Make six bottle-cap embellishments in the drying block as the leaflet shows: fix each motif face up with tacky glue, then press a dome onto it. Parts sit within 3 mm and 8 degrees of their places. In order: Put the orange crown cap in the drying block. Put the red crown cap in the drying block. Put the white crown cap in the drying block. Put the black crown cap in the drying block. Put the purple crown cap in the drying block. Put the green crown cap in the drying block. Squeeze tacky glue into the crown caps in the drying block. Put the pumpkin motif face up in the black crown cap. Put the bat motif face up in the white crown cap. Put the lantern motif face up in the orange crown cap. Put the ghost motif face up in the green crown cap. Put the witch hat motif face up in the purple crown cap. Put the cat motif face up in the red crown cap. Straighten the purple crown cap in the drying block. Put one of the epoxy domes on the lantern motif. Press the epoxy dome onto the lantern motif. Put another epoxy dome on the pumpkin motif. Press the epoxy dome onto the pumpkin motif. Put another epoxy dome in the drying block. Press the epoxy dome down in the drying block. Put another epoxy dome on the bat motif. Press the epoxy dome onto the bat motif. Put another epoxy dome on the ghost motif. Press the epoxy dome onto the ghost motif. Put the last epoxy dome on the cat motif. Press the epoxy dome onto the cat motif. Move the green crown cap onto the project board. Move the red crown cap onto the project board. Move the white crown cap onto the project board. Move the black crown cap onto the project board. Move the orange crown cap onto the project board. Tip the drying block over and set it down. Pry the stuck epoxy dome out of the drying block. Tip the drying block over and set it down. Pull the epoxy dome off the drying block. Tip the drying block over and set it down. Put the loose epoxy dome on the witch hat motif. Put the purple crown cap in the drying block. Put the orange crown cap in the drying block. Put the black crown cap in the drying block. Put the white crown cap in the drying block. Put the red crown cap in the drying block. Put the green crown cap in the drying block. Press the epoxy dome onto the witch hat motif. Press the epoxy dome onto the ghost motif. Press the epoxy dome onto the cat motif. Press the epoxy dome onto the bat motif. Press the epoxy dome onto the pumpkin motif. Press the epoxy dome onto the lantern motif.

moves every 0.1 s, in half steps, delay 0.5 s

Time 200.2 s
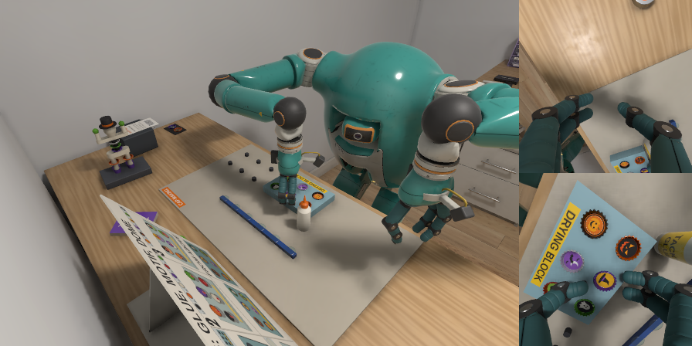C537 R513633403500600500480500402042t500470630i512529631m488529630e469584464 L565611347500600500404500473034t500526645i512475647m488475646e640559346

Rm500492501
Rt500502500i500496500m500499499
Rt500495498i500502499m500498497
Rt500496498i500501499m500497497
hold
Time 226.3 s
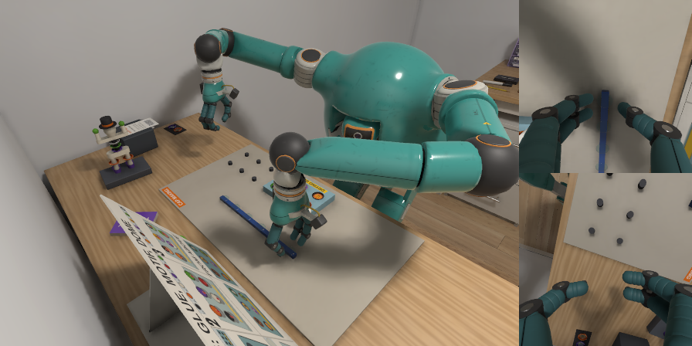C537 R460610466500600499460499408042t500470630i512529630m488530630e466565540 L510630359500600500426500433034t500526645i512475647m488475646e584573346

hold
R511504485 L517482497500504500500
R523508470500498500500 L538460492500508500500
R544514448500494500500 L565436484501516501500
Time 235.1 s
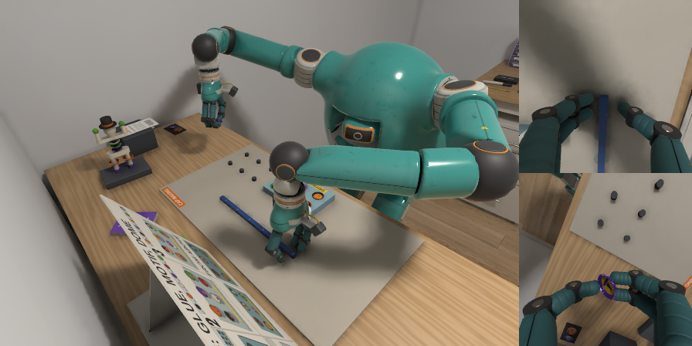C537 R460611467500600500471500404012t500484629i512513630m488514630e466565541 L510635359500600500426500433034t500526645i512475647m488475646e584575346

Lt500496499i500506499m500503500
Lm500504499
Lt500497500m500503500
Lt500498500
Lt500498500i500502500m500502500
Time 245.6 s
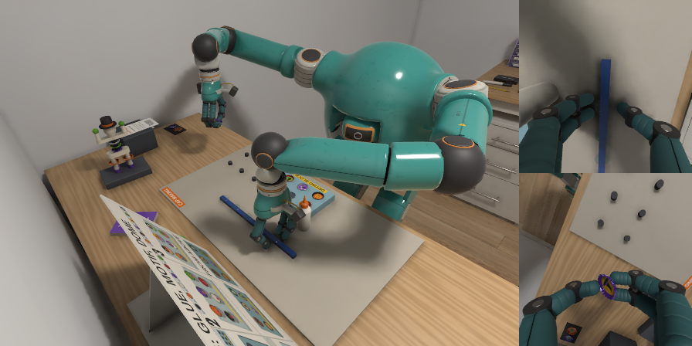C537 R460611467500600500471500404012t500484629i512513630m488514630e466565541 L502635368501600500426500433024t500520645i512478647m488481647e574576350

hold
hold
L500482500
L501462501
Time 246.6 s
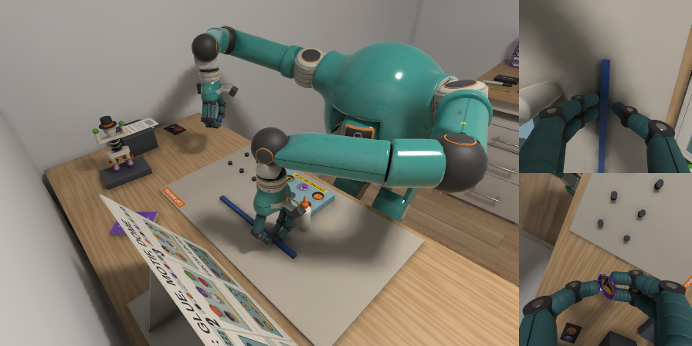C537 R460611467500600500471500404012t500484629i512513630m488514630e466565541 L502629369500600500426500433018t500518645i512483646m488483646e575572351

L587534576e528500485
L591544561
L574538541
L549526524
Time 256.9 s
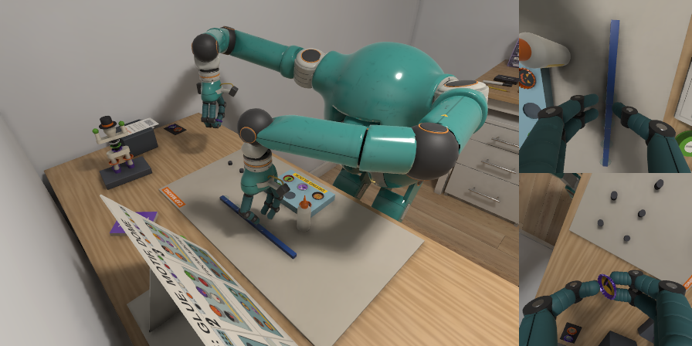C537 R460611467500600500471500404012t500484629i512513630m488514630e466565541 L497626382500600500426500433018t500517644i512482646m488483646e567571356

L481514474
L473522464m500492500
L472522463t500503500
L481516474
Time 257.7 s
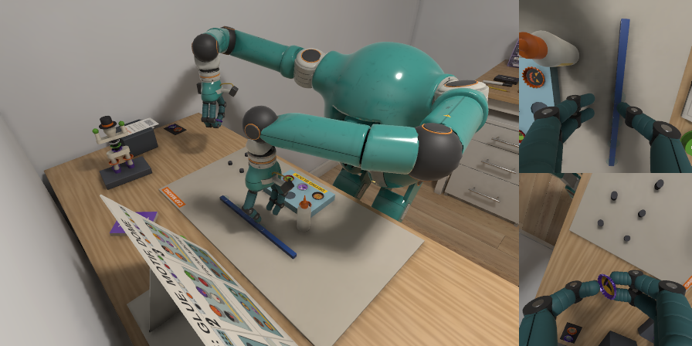C537 R460611467500600500471500404012t500484629i512513630m488514630e466565541 L495629380500600500426500433033t500526645i512476647m488476647e566573356

L496512499
L494524497
L499524499501502499500
L501512499
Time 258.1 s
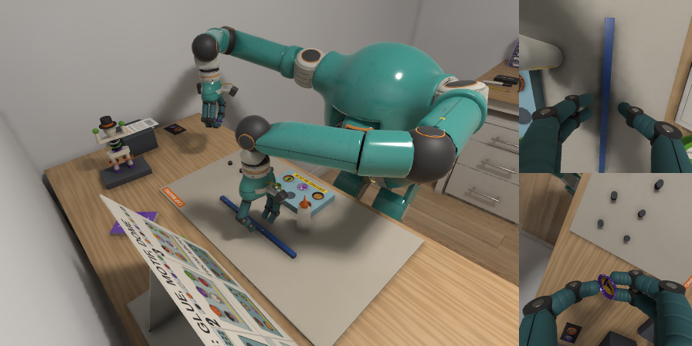C537 R460611467500600500471500404012t500484629i512513630m488514630e466565541 L494631378500600500426500433034t500526645i512475647m488475647e566574357

L500506500
hold
hold
Lt500492500i500508500m500508500
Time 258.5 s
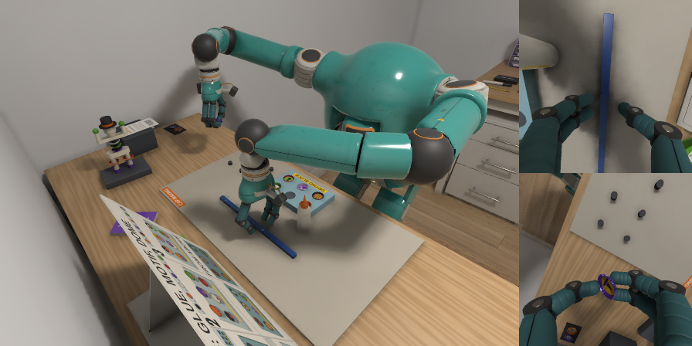C537 R460611467500600500471500404012t500484629i512513630m488514630e466565541 L493634378500600500426500433034t500526645i512475647m488475647e565576357

Lt500499500i500501500m500501500
Lt500496499i500503499m500504499
Lt500496499i500503499m500505499
hold
hold
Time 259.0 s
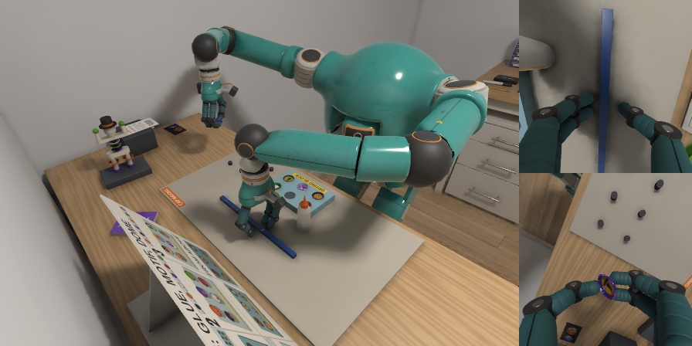C537 R460611467500600500471500404012t500484629i512513630m488514630e466565541 L493635377500600500425500433034t500526645i512475647m488475647e565576357

Li500502500
Lt500498500i500502500m500502500
Li500502500
Li500502500
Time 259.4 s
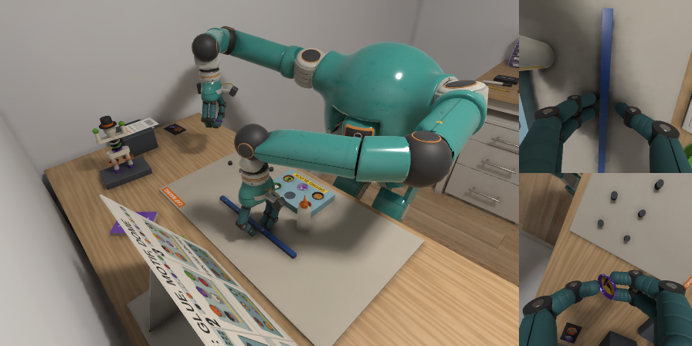C537 R460611467500600500471500404012t500484629i512513630m488514630e466565541 L493635378500600500425501433026t500522645i512479646m488478646e565576357

Lt500498500i500503500m500502500
hold
Lt500497499m500503499
Li500504499
hold
Lm500502500
L499492499
L499474499
L504460507
L516458521
L534468543
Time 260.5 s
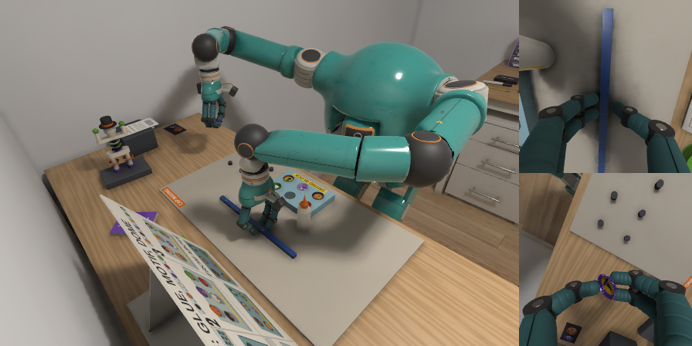C537 R460611467500600500471500404012t500484629i512513630m488514630e466565541 L493635378501600500425501433018t500518645i512482646m488483646e565576357

L552486568
L562498583
L567500587
L559500574
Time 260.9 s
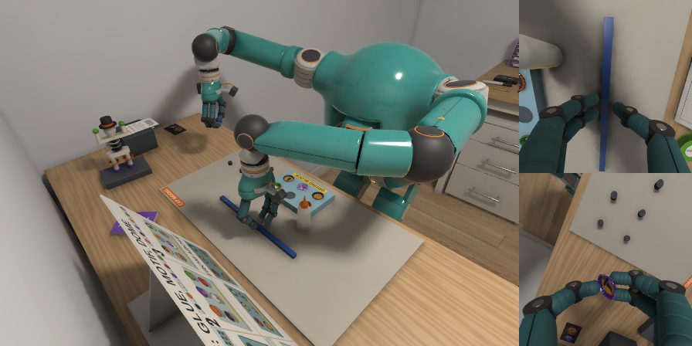C537 R460611467500600500471500404012t500484629i512513630m488514630e466565541 L495628379500600500425500433018t500518645i512483646m488483646e566573357

L541500552
L522500529
hold
L500500503
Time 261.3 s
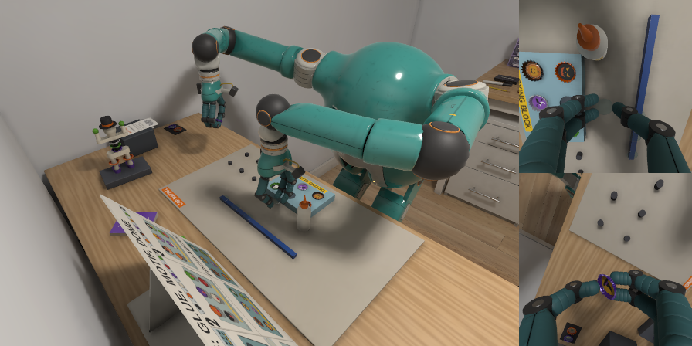C537 R460611467500600500471500404012t500484629i512513630m488514630e466565541 L505626394500600500425500433018t500518645i512483646m488483646e569571355

hold
hold
L499510501
L499518501
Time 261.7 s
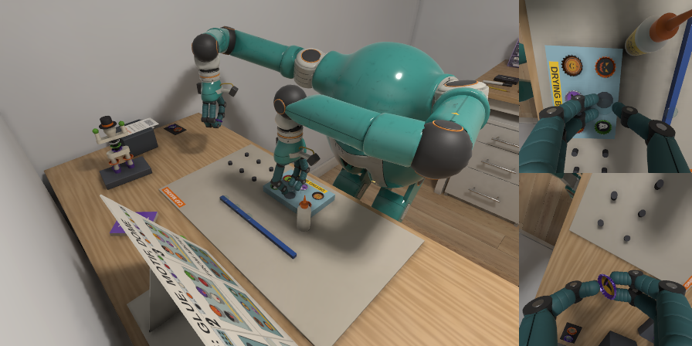C537 R460611467500600500471500404012t500484629i512513630m488514630e466565541 L513626404500600500425500433018t500518645i512483646m488483646e569570354

L497516500
L499510501
L500506500
hold
hold
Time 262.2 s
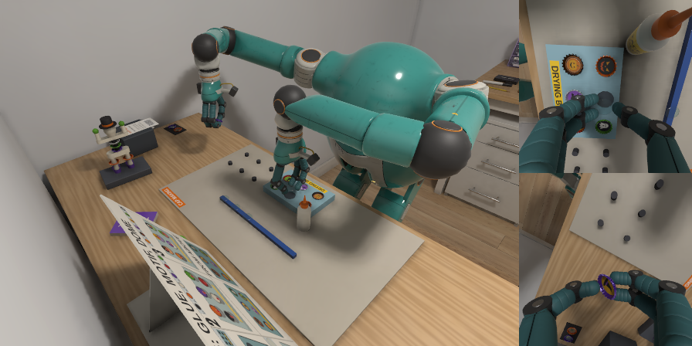C537 R460611467500600500471500404012t500484629i512513630m488514630e466565541 L513627404500600500425500433018t500518645i512483646m488483646e569571354

hold
Lt500498500i500501500m500501500
Lt500499500i500501500m500501500
Lt500502500i500498500m500498500
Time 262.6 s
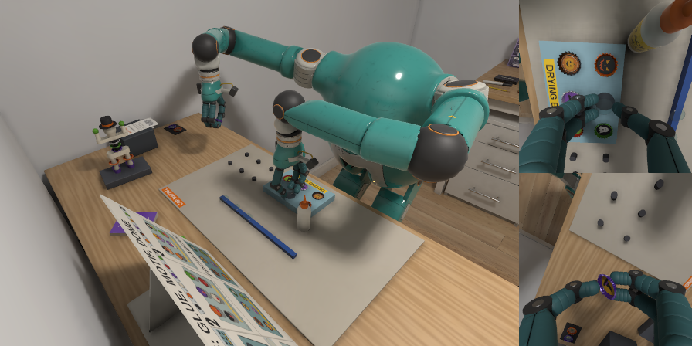C537 R460611467500600500471500404012t500484629i512513630m488514630e466565541 L512629404500600500425500433018t500518645i512483646m488483646e569572354

Lt500503500i500497500m500497500
Lt500504500i500496500m500495500
Lt500505500i500494500m500494500
Lt500504500m500495500
Lt500503500
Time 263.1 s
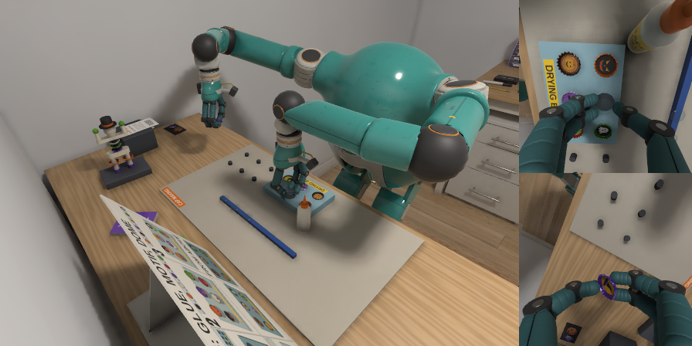C537 R460611467500600500471500404012t500484629i512513630m488514630e466565541 L512629404500600500425500433020t500519645i512482647m488483647e569572354

Lt500502500m500498500
hold
hold
hold
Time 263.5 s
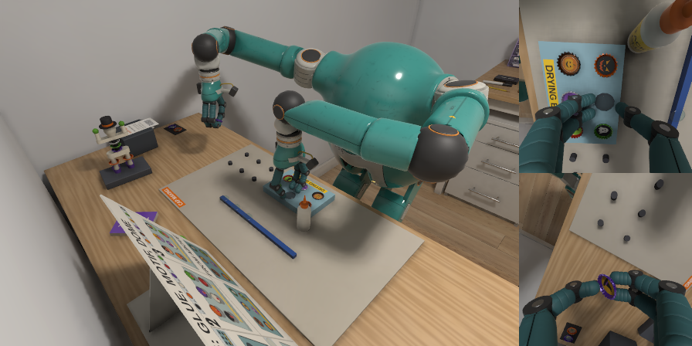C537 R460611467500600500471500404012t500484629i512513630m488514630e466565541 L512629404500600500425500433029t500523645i512477647m488478647e569572354

L500498500
L500494500
L504490504503500497500
L513486512510500490500
L519490518514500485500
L523498519514498485500e500502500
L517506514511498488500
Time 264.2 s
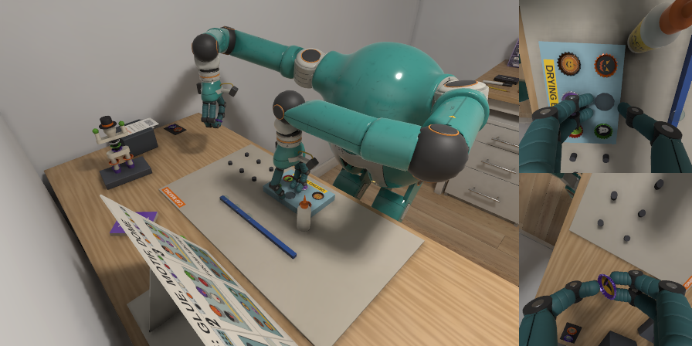C537 R460611467500600500471500404012t500484629i512513630m488514630e466565541 L512629404500600500425500433034t500526645i512475647m488475647e569572354

L507512507
L501518501
L500516500
L500512500
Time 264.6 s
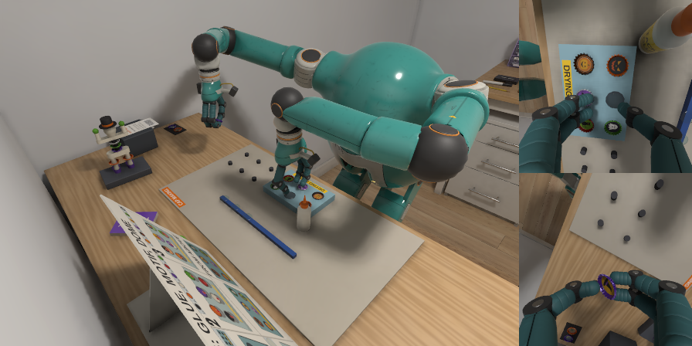C537 R460611467500600500471500404012t500484629i512513630m488514630e466565541 L517627408509599509426513434034t500526645i512475647m488475647e569572354

L501512501t500502501
hold
Lt500503502
Lt500504502
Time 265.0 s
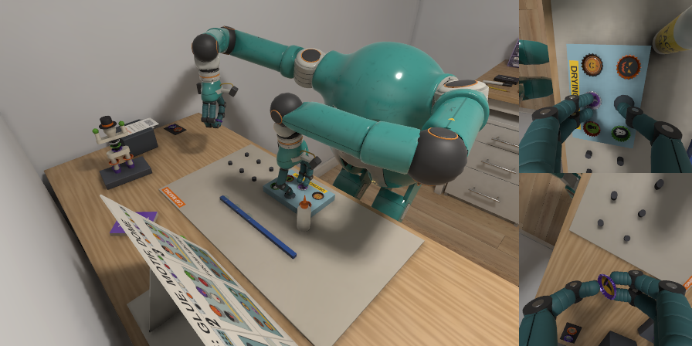C537 R460611467500600500471500404012t500484629i512513630m488514630e466565541 L517629408511599511427515434033t500525644i512475647m488475647e569574354

hold
Lt500504502
Lt500505503
hold
L501508501
L501500501t500506502
L501492501
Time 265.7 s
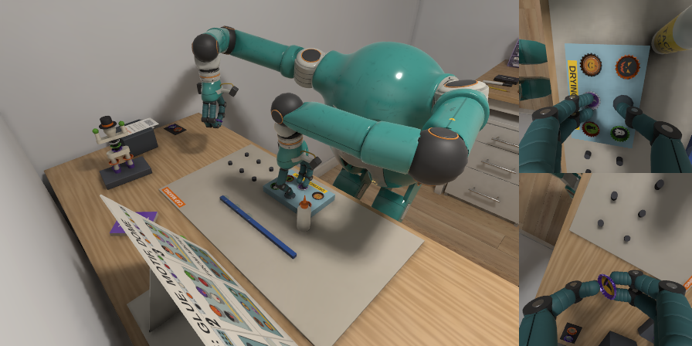C537 R460611467500600500471500404012t500484629i512513630m488514630e466565541 L517629408510599510427514433032t500524645i512475647m488475647e569574354

L500484500t500505501
L499480499t500501500
L500484500t500497499
L491490495
L475492482497500503500t500497499
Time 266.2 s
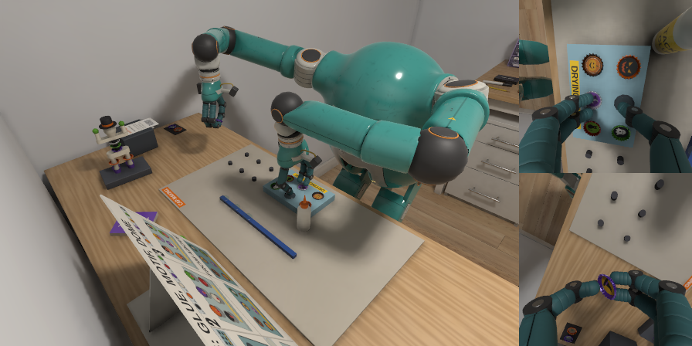C537 R460611467500600500471500404012t500484629i512513630m488514630e466565541 L518628409511599510427515434036t500528647i512475647m488475647e569573354

L447498466495500506500
L416506446492500509500
L397516434490500510500
L392526431489500512500
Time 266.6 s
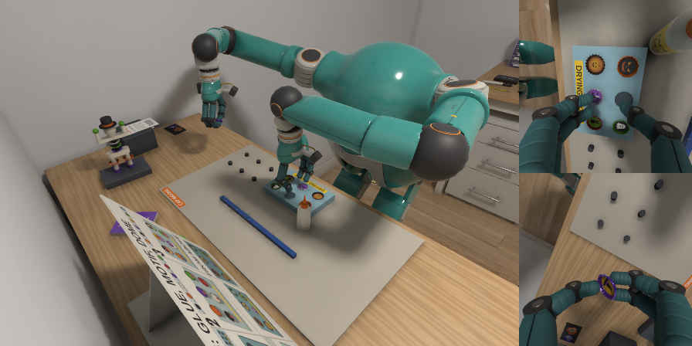C537 R460610467500600500471500404012t500484629i512513630m488514630e466565541 L517625408511599511427516434036t500528646i512475647m488475647e569571355

L406528439489500512500
L436520457492500509500
L465510476495500506500
L485504489
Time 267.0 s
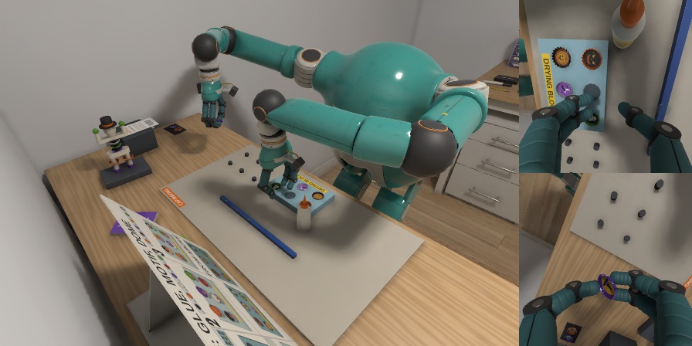C537 R460611467500600500471500404012t500484629i512513630m488514630e466565541 L501626397506600506426509433034t500526646i512475647m488475647e563572359

L496502499
hold
hold
hold
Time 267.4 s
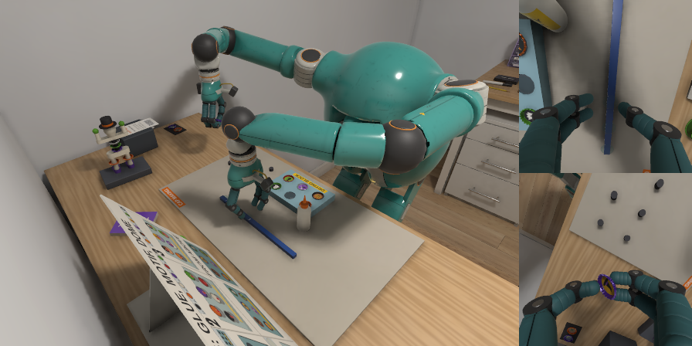C537 R460611467500600500471500404012t500484629i512513630m488514630e466565541 L486630387501600501426501433034t500526646i512475647m488475647e557574365

R500504492 L512482490500502500500
R499512480 L529460478500506500500
R500520465 L552436459500510500500
R501528452 L572424444500514500500
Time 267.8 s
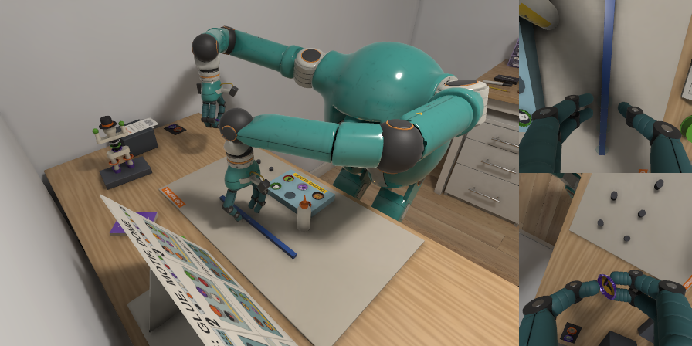C537 R460611467500600500471500404012t500484629i512513630m488514630e466565541 L485630387500600500426500433034t500526646i512475647m488475647e557574365

R502532442 L583430435500516500500
R499532439 L588450435501516499500
R498532441 L591474440501516499500
R499534439 L593492442501516499500e598492457
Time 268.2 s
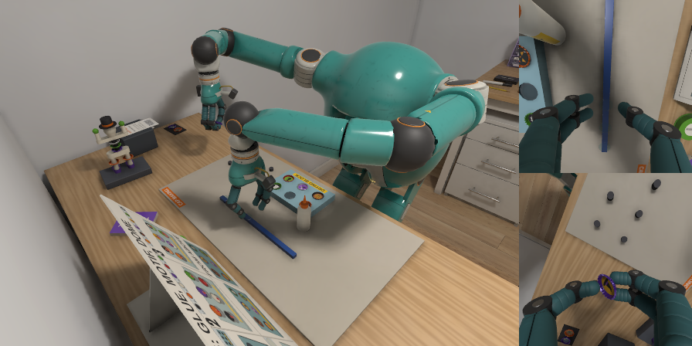C537 R459612464500600500471500404012t500484629i512513630m488514630e465566539 L490625384500600500424500435034t500526646i512475647m488475647e559572362

R501534441 L594500446501516499500
R501532441 L596502450500516497500
R500532442 L598500457499516499500
R500534448 L601500460500516500500
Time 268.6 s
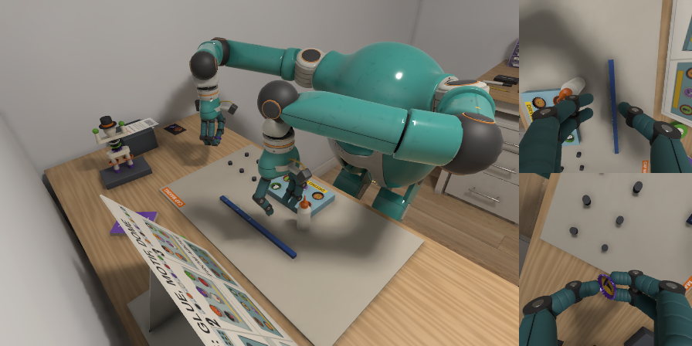C537 R459620450500600501471501404012t500484629i512513630m488514630e459572524 L510611368499600500416499446034t500526646i512475647m488475647e582565348

R500532462 L602500464501516499500
R501528476 L602500467501516499500
R500522489 L601500471501516499500
R500514497 L595500474500514500500
